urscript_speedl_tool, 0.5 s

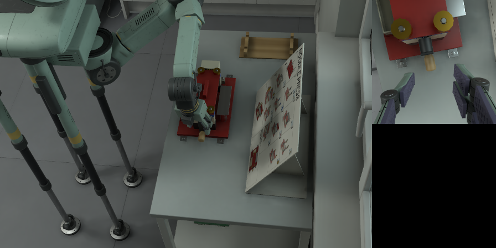R -112 1427 1054, 11 97 19, 94 -4 -34, 54. Base. Camera 1560, -9 80 59, 99 11 0

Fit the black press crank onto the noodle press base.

speedl(in_tool([0.009, 0.009, -0.106, -0.03, 0.34, 0.27]), a=5)
rq_move(127)
set_base([0.000, 0.000, 0.000])
